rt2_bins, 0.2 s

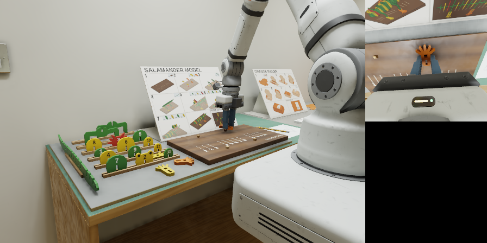R 506 -195 56, 1 0 -100, -2 -100 0, 22. Base. Camera -97 521 293, 76 -61 -24, -62 -78 2

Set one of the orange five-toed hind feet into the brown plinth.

0 129 128 123 128 128 128 255 128 128 128
